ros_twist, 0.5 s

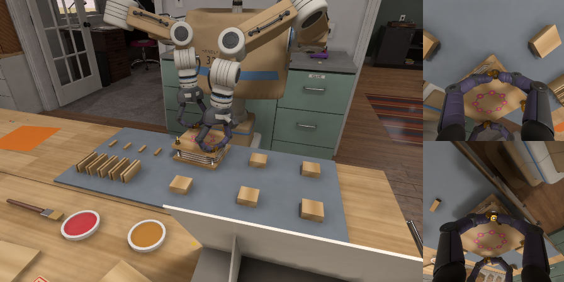R 315 -74 71, 6 12 -99, -68 74 5, 9, tips 0 -13 130, 0 13 132. L 442 36 71, 7 -12 -99, 74 -66 13, 8, tips 0 16 132, 0 -9 130. Base. Camera 1066 228 482, -82 -26 -50, -30 95 0

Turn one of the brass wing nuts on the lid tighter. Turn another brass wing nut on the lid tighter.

right_twist: {linear: {x: -0.001, y: 0.001, z: 0.000}, angular: {x: -0.01, y: -0.02, z: 0.16}}
right_gripper: {position: 0.000}
right_thumb: {thumb_x: 0.000, thumb_y: 0.000, thumb_z: 0.000}
right_index: {index_x: 0.000, index_y: 0.000, index_z: 0.000}
left_twist: {linear: {x: 0.000, y: -0.001, z: 0.000}, angular: {x: 0.02, y: -0.03, z: -0.24}}
left_gripper: {position: 0.000}
left_thumb: {thumb_x: 0.000, thumb_y: 0.000, thumb_z: 0.000}
left_index: {index_x: 0.000, index_y: -0.002, index_z: 0.001}
cmd_vel: {linear: {x: 0.000, y: 0.000}, angular: {z: 0.000}}
